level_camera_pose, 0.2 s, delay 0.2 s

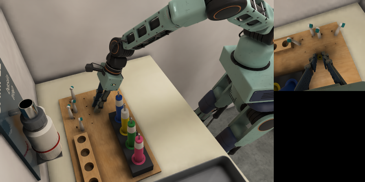R -162 686 593, -40 90 -16, -37 0 93, 22. Base. Camera 721, 0 71 70, 100 0 0
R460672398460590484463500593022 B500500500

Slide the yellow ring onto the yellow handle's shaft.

R461659392461590483461500592016
